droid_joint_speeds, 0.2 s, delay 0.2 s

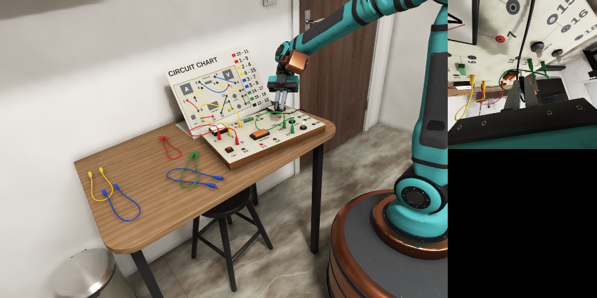R joints -29 0 119 43 90 -129, 399 358 862, -63 43 -64, -56 -83 0, 10. Base. Camera -513 671 1298, 85 -8 -52, -18 -97 -15

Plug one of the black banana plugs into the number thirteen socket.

[0.00, 0.00, 0.00, 0.00, 0.00, 0.00, 1.00, 0.000, 0.000, 0.00]
